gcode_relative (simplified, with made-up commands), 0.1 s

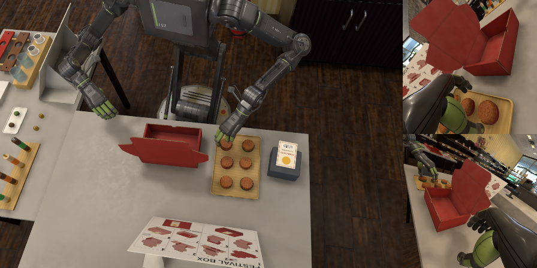R 428 -182 956, -3 32 -95, 63 74 23, 57, tips 15 11 124, 21 83 125, 4 83 125, -12 83 121, -27 85 109. L 385 307 859, 23 3 -97, -81 56 -17, 75, tips 15 -2 124, 24 -92 125, 6 -92 125, -10 -40 66, -22 -39 59. Base. Camera 917 401 2011, -41 -16 -90, -29 96 -4

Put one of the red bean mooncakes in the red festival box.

T1 G91 G1 X0.0 Y0.0 Z0.0 A0.0 B0.0 C0.0 S57.0
T2 G91 G1 X-0.2 Y0.7 Z-7.2 A0.0 B0.0 C0.0 S74.7
